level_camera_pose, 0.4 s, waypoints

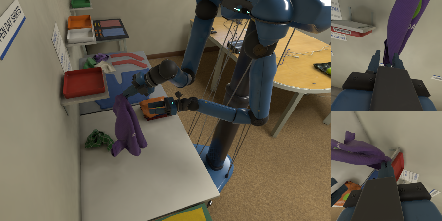R -158 535 680, -80 59 4, -59 -80 -8, 3. L -55 666 731, -98 0 -19, 19 -1 -98, 37. Base. Camera 1023, 2 68 73, 100 -3 0
R460634420420559504441420492003 L486666433402500481519499402037 B500500500

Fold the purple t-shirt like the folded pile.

R461634420420559504441420492000 L486667433
